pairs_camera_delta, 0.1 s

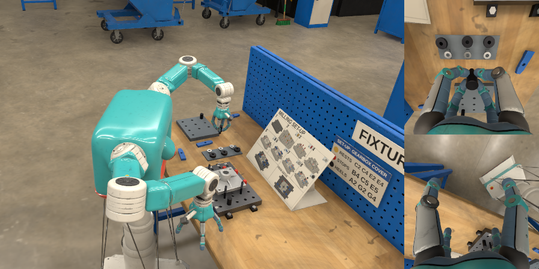R -8 319 1218, -7 85 53, -12 -53 84, 126, tips 0 -73 123, 72 0 123, 0 72 123, -72 0 123. L 91 -29 1835, -6 84 53, -35 48 -80, 15, tips 0 15 121, 14 0 121, 0 -14 121, -14 0 121. Base. Camera 1079, 6 -85 -53

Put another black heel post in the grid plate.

R: position x=+0 y=+0 z=+0 thumb thumb_x=+0 thumb_y=+0 thumb_z=+0 index index_x=+0 index_y=+0 index_z=+0 middle middle_x=+0 middle_y=+0 middle_z=+0 | L: position x=+16 y=+34 z=-53 rotation rx=-0.4 ry=-0.4 rz=-0.2 grip=-15 thumb thumb_x=+0 thumb_y=-6 thumb_z=-3 index index_x=-11 index_y=+0 index_z=-6 middle middle_x=+0 middle_y=+10 middle_z=-5 ring ring_x=+12 ring_y=+0 ring_z=-6 | base forward=+0 left=+0 turn_left=+0.0
